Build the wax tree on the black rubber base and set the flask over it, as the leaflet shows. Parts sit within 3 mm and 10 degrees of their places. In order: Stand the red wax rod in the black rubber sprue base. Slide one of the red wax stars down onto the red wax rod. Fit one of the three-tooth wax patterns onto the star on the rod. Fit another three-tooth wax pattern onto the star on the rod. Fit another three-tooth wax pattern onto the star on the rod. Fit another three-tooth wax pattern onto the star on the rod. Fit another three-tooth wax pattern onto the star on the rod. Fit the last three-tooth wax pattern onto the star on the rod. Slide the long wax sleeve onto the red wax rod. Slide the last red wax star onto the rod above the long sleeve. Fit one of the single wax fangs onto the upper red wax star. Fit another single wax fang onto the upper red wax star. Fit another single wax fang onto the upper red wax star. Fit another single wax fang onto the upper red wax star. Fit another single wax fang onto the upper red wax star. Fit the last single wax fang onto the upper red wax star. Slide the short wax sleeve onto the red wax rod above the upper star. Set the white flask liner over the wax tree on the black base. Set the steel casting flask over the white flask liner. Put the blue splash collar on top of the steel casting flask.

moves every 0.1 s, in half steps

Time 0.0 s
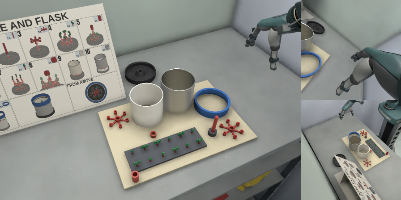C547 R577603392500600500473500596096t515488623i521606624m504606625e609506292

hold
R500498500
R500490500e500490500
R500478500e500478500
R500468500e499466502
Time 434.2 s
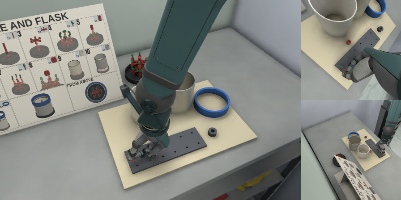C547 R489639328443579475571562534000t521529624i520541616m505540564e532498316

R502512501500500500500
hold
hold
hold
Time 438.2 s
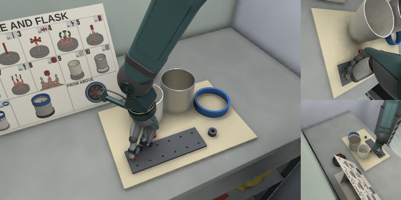C547 R489642334477580445551558563000t521527625i520540615m505540564e531506323

R496500502
R495500503
hold
hold
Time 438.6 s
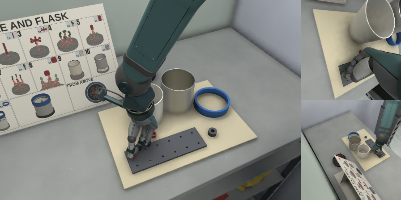C547 R489642334477580445551558563000t521527625i520540615m505540564e531507323

hold
R499500502498498499500
R496500505497494495500
R493500505495494493500
R493500505497494495500
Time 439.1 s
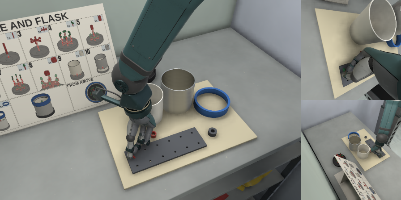C547 R488642335481580443551558564000t521527625i520541615m505540564e531509323

R495500503498496496500
R495500503
R495500503498498499500
R495500503
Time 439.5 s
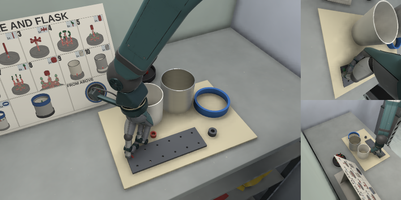C547 R487642335483579442551558564000t521527625i520541615m505540564e530510323

hold
hold
hold
hold
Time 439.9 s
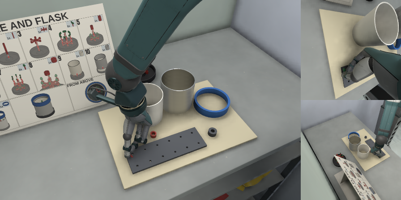C547 R486642335484579441551558564000t521527625i520541615m505540564e530511324

hold
R499500502500498500500
R497500503498494499500
R497500503497490500500
R497500503497488500500
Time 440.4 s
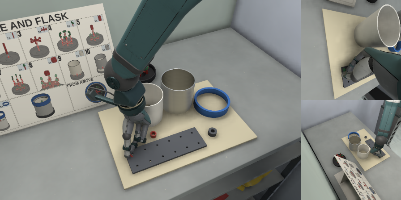C547 R486642336487579440548559566000t521527625i520541615m505540564e530511324

R496500505499486502500
R496500505497486503500
R495500503497484503500
R496500502497484500500
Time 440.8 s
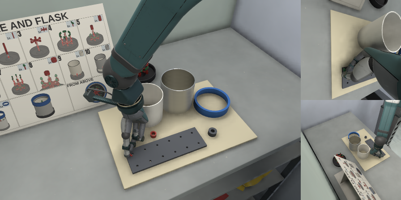C547 R485642336492577437539560569000t521527625i520541615m505540564e530512324

R496500502497486500500
R497502503497488500500
R497500503499490502500
R497500503499492502500
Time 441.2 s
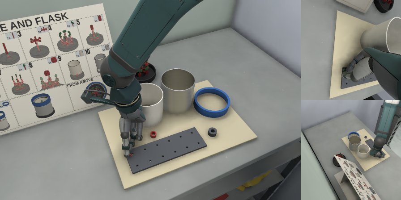C547 R485642337497576435533562571000t521527625i520541615m505540564e530514325

hold
hold
hold
R501498498500504500500t500501499
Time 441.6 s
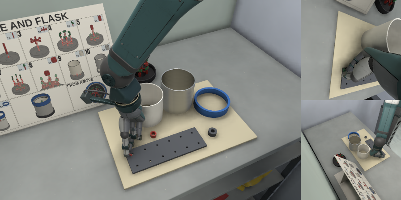C547 R485642337498576435532562572000t521527625i520541615m505540564e530514325

R503498497501508498500
R504496498503514500500t500501500
R504494498504518498500
R505490497504522498500
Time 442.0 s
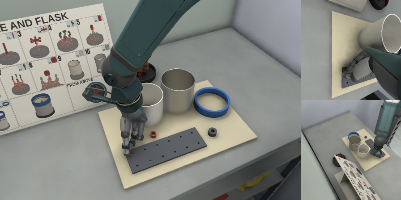C547 R485641337492577437541560569000t521528625i520541615m505540564e530512324

R504490495504524498500
R503490497504524498500
R503494497504520498500
R501496498501512498500
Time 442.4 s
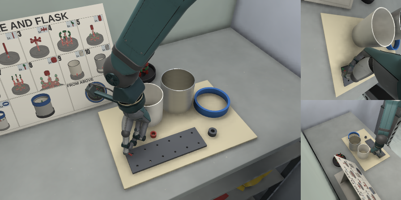C547 R485639336483579442552558563000t521528625i520541615m505540564e530509323

hold
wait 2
Rt499490500i500498497
hold
Rt500492500
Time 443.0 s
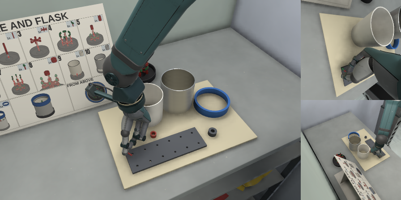C547 R486639336483579442552557563003t520521625i520539613m505540564e530509323

Ri500499499
hold
hold
hold
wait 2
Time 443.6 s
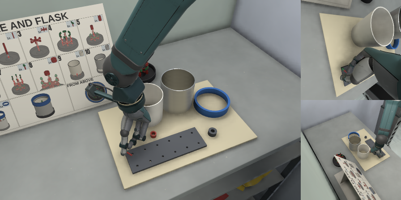C547 R486639336483579442552557563006t521519625i520538612m505540564e530509323

R503500500501508498500
R506500499503516500500
R507500501504524498500
R508500499505532497500
